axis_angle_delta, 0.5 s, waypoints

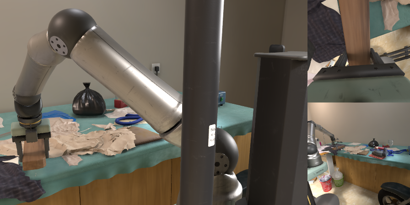R 581 242 86, 19 -6 -98, -24 -97 1, 67. Base. Camera -357 448 470, 78 -58 -22, -59 -81 1

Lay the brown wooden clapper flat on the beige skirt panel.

position: 10.4 -15.7 0.3; rotation: 0.00 -0.02 1.00 25.6; gripper: 5.7
base: 0.0 0.0 0.0
